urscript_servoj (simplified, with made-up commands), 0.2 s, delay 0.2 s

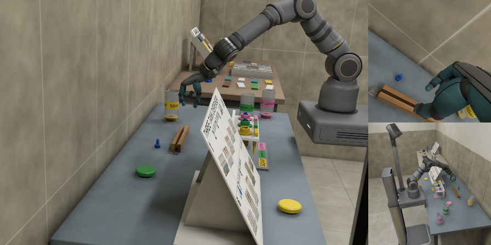R joints -5 38 22 88 -61 42 82, 589 147 161, 0 0 -100, 94 -35 0, 17, tips 13 19 105, 13 59 105, 6 37 62. Torso joints 579. Base. Camera 560 1616 539, 3 -96 -29, -100 -5 6
servoj([-0.0904, 0.6561, 0.3921, 1.5339, -1.0635, 0.7416, 1.4353])
rq_move(202)
set_thumb([0.013, 0.019, 0.105])
set_index([0.013, 0.059, 0.105])
set_middle([0.006, 0.037, 0.062])
set_torso([0.579])
set_base([0.000, 0.000, 0.0000])

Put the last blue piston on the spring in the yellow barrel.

servoj([-0.0885, 0.6514, 0.3923, 1.5398, -1.0635, 0.7392, 1.4367])
set_thumb([0.013, 0.019, 0.104])
set_middle([0.006, 0.036, 0.062])
set_base([0.029, 0.016, -0.0006])
